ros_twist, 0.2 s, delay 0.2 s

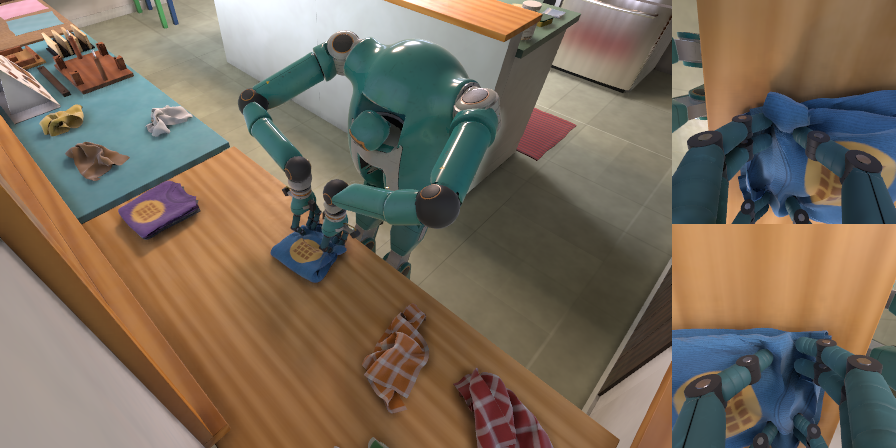R 369 -52 802, 0 7 -100, -99 -13 -1, 21, tips 0 -20 145, 12 19 146, -12 17 145. L 359 61 802, 0 -6 -100, 99 12 -1, 19, tips 0 17 144, 12 -19 146, -12 -19 147. Base. Camera 884 626 1761, -46 -48 -74, -72 69 0

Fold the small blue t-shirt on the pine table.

right_twist: {linear: {x: 0.003, y: 0.001, z: 0.001}, angular: {x: 0.00, y: 0.00, z: 0.00}}
right_gripper: {position: 0.000}
right_thumb: {thumb_x: 0.000, thumb_y: 0.085, thumb_z: -0.039}
right_index: {index_x: 0.000, index_y: -0.068, index_z: -0.029}
right_middle: {middle_x: 0.000, middle_y: -0.066, middle_z: -0.025}
left_twist: {linear: {x: 0.002, y: 0.001, z: 0.002}, angular: {x: 0.00, y: 0.00, z: 0.00}}
left_gripper: {position: 0.000}
left_thumb: {thumb_x: 0.000, thumb_y: -0.053, thumb_z: -0.022}
left_index: {index_x: 0.000, index_y: 0.042, index_z: -0.015}
left_middle: {middle_x: 0.000, middle_y: 0.039, middle_z: -0.015}
cmd_vel: {linear: {x: 0.000, y: 0.000}, angular: {z: 0.00}}
